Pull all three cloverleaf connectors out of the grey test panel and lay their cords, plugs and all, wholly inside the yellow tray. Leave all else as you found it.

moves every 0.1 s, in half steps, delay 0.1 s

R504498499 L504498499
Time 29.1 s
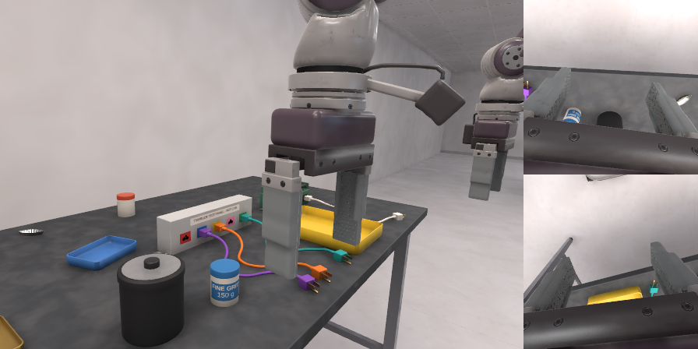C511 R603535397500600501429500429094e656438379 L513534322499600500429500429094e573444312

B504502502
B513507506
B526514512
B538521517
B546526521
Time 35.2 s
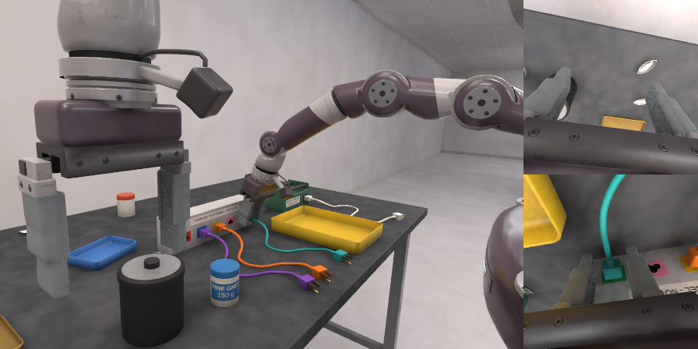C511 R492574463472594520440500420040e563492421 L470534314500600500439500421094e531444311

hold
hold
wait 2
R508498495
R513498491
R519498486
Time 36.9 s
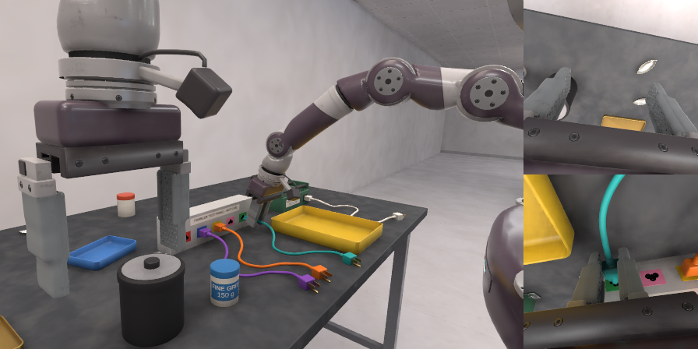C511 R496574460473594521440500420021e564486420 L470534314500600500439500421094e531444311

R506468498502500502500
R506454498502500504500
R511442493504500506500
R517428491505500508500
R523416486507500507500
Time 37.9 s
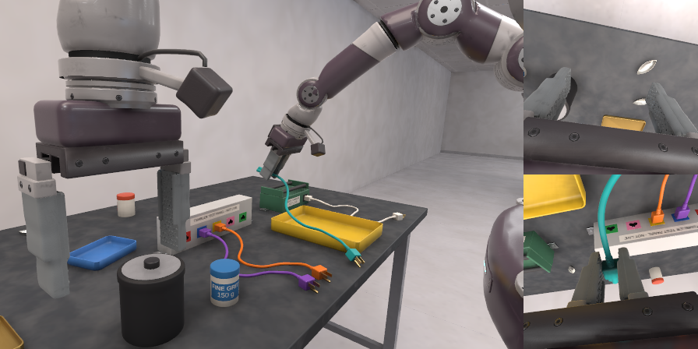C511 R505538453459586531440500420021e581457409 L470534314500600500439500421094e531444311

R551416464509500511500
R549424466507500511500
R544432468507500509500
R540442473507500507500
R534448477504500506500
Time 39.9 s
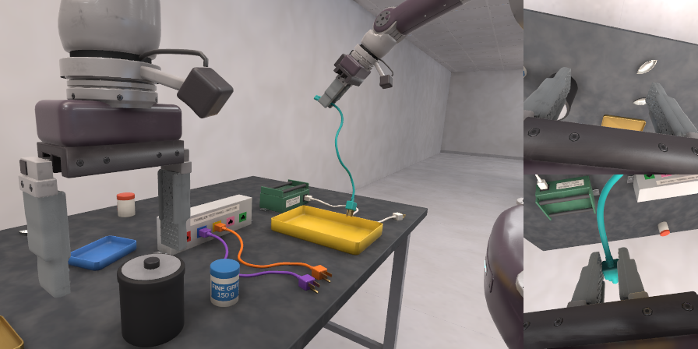C511 R542495474446576535445500416021e616436401 L470534314499600500439500421094e531444311

R528504544
R521502532
R514500519502500500500
hold
R504498500
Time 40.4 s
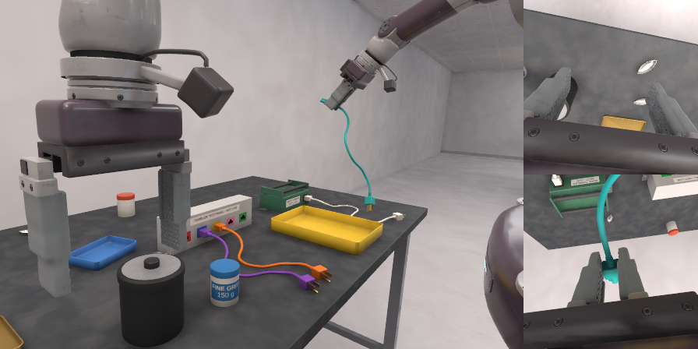C511 R547497483445576535446500416021e615438406 L470534314499600500439500421094e531444311

hold
hold
hold
hold
R502500498
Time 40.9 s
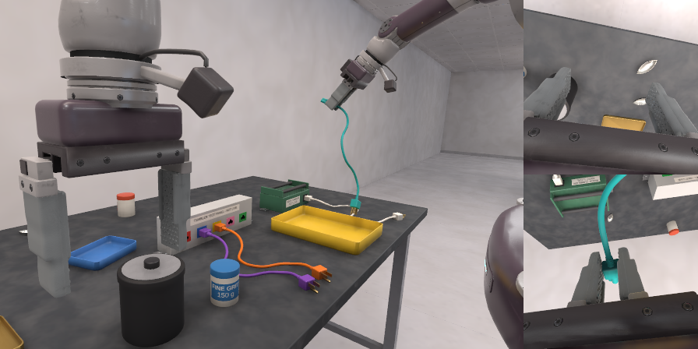C511 R547497483446576535446501416021e615438406 L470534314499600500439500421094e531444311

hold
hold
hold
hold
hold
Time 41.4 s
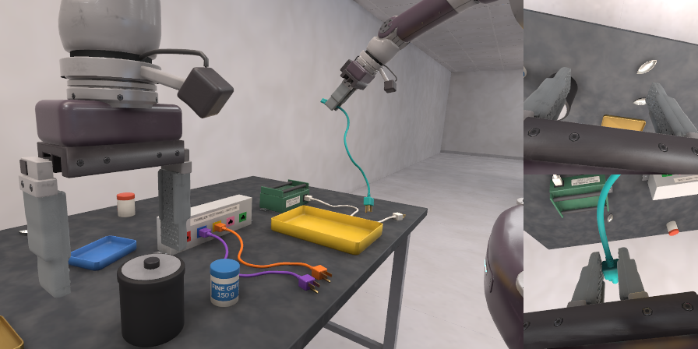C511 R547497483446576535446501416021e615438406 L470534314499600500439500421094e531444311

R502506498
R502518496
R502530496
R500540496498500498500
R492550497
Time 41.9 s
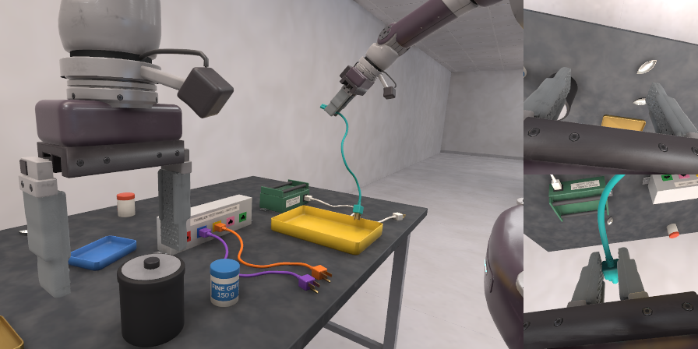C511 R547502482446576535446500416021e615439407 L470534314499600500439500421094e531444311

R484560497
R474564500
R464564503
R452562506500502500500
R444562507
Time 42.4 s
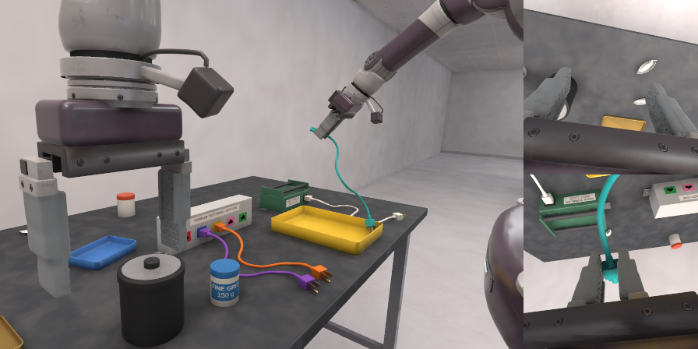C511 R539518483446577534446500416021e609443413 L470534314499600500439500421094e531444311

R442564503500500498500
R446566498498498498500
R451570494496498496500
R457576489495498492500
R464580481495498488500
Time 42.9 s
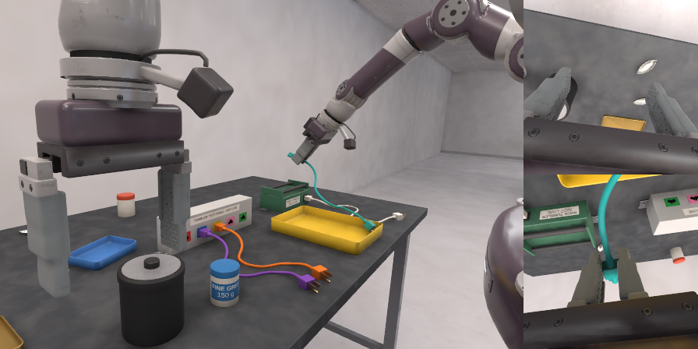C511 R525537483449580532446499416021e596454421 L470534314499600500439500421094e531444311

R472582474493498487500
R479578470491498487500
R487574465491498487500
R497562458491496487500
R506550453491496487500
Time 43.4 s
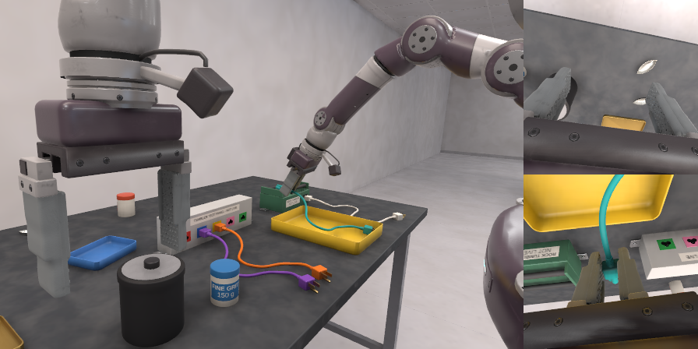C511 R518559476459588525448500415021e583465426 L470534314499600500439500421094e531444311

R514536453493498487500
R517524459493498491500
R515514469496498494500
R514506479498498496500
R511500487
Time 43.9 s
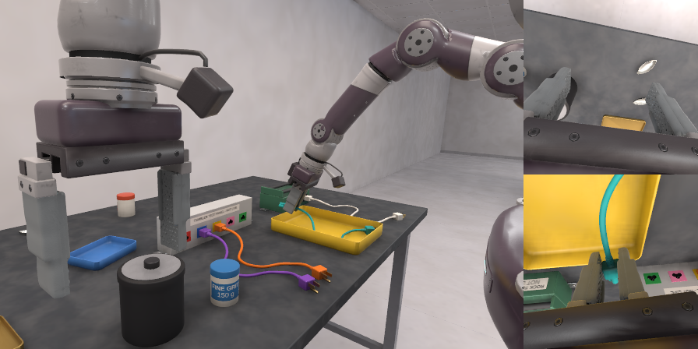C511 R521567466467592519450500413021e580467423 L470534314499600500439500421094e531444311

R506500496498500498500
hold
R502498500
R504500500
R504508498500500498500
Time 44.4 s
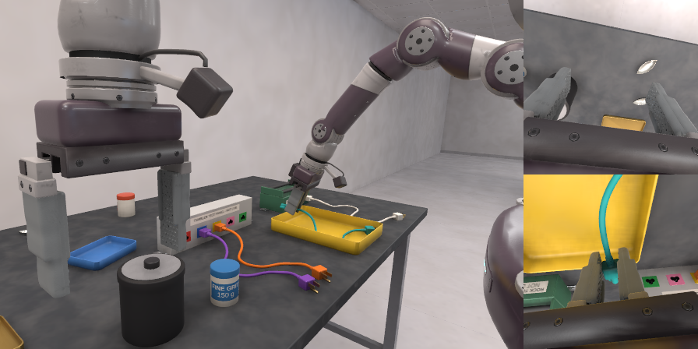C511 R521567465468593518450500413021e580467423 L470534314500600500439500421094e531444311

R506518498498498494500
R506530496495498490500
R508538495495498490500
R508534495497498492500
R506524496498500494500
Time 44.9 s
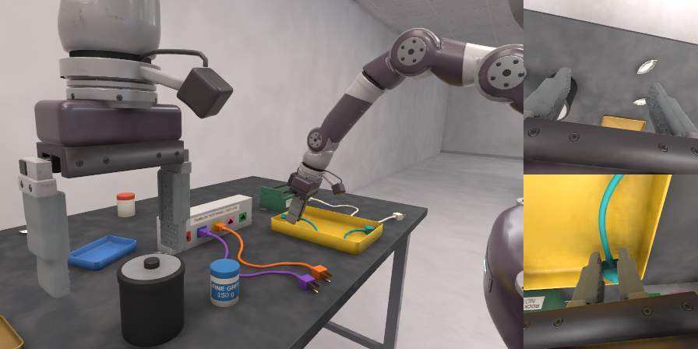C511 R522575464474596515451500413021e577472425 L470534314499600500439500421094e531444311

R506512496498500496500
hold
R502498500
hold
R502498500500500500511
hold
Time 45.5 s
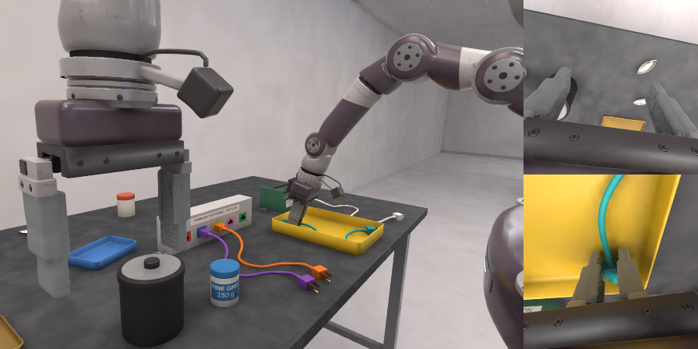C511 R523577463476596514451500413021e576474425 L470534314499600500439500421094e531444311

hold
hold
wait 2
R502482500
R502464500
R502444500
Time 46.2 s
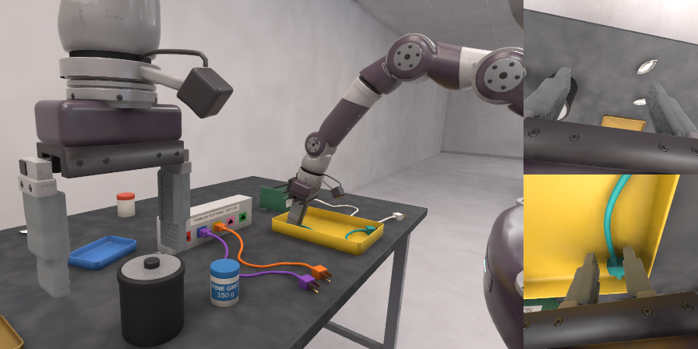C511 R523576463476596514451500413032e576473425 L470534314500600500439500421094e531444311

R500432500500500500508
R494432497
R483442489500502500500
R464460479500504502500
R445480468500504502500
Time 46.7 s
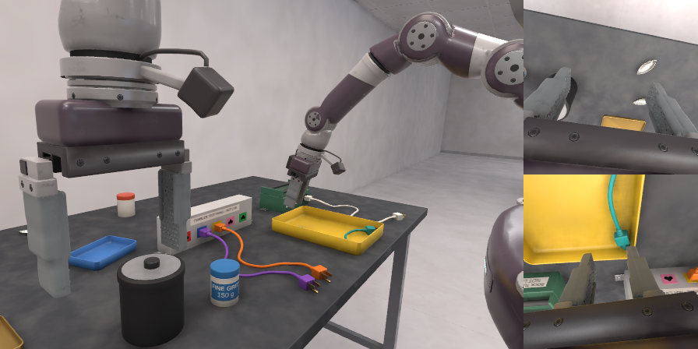C511 R521560462476596514451501413040e580464421 L470534314499600500439500421094e531444311

R430498460502506504500
R420508452502508504500
R416510451502508504500
R414510451502508506500
R414512451500508506500
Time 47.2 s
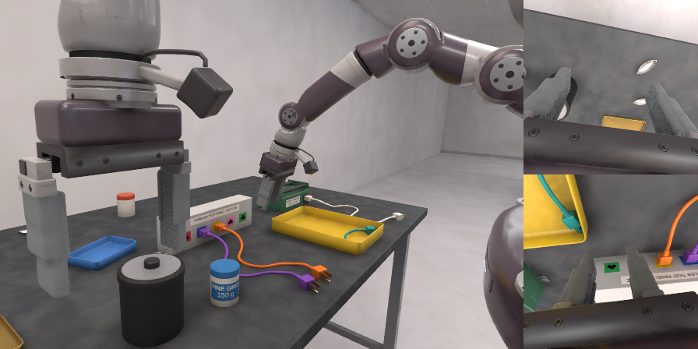C511 R499559451475595518445501417040e567473413 L470534314499600500439500421094e531444311

R418512453500508506500
R432510459502506506500
R453506470502504504500
R477502486
R494500497
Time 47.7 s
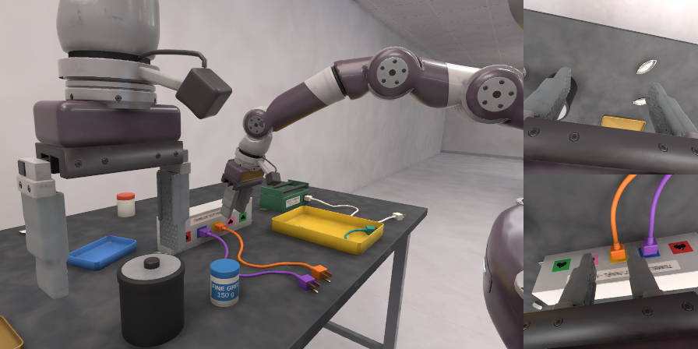C511 R482562441473594521440501420040e559484408 L470534314499600500439500421094e532444311

hold
hold
R498508504
R493522509
R487532511
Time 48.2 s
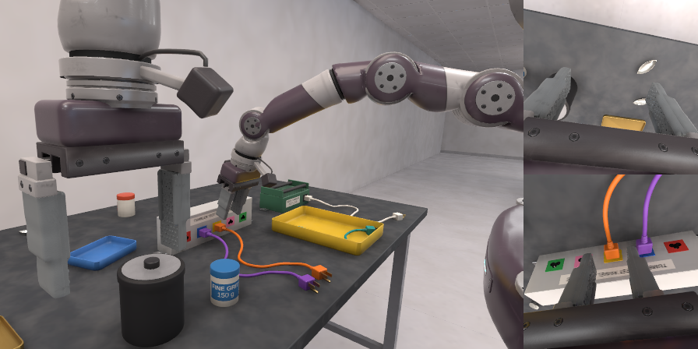C511 R480563440473594521440500420040e558487408 L470534314499600500439500421094e531444311

R485538513
R491536511500502502500
R495530506
R496520504500500502500
R500514502
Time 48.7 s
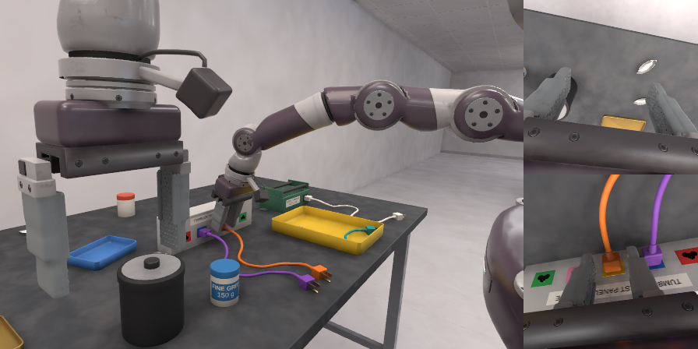C511 R477572443473594521439500421040e555498410 L470534314499600500439500421094e532444311

R502506502
hold
hold
R504498500500500500460
hold
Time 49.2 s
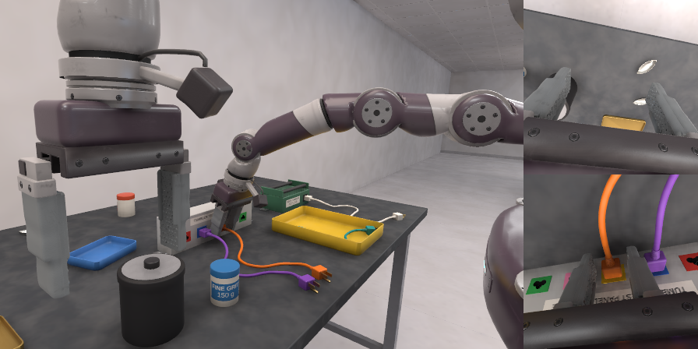C511 R476574443472594521439500420040e555501410 L470534314500600500439500421094e531444311

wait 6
R504496500
hold
hold
hold
R510496495
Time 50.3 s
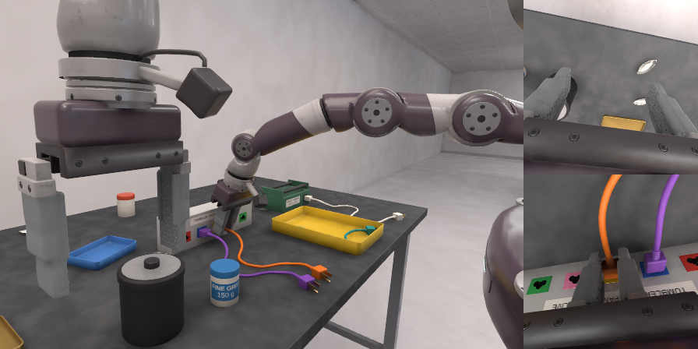C511 R476574443473594521439500420021e555501410 L470534314500600500439500421094e532444311

R515496493
R521496488
R527496484
R530496479
R531494481
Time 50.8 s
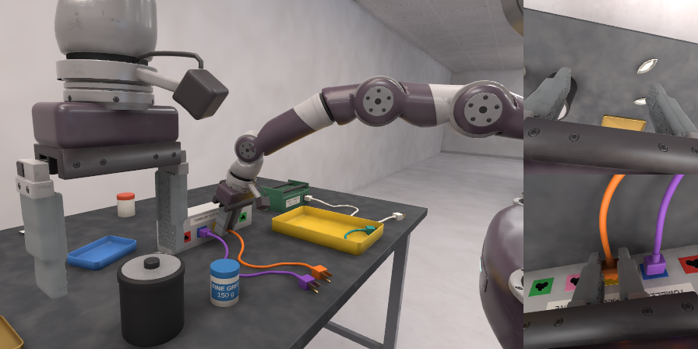C511 R478574442471593521440500420021e556495409 L470534314500600500439500421094e532444311

hold
R504502500
hold
hold
hold
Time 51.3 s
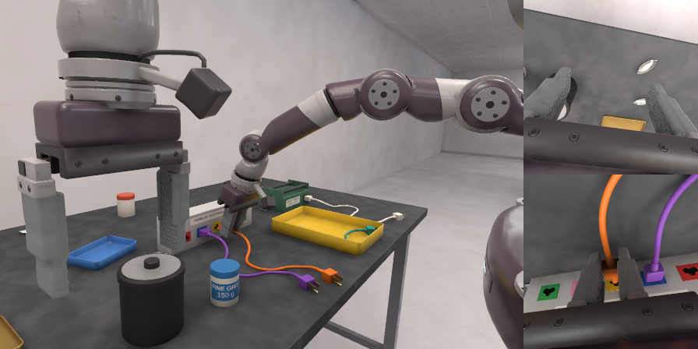C511 R481574440473594520439500420021e557493408 L470534314500600500439500421094e531444311

hold
R504496500
hold
hold
hold
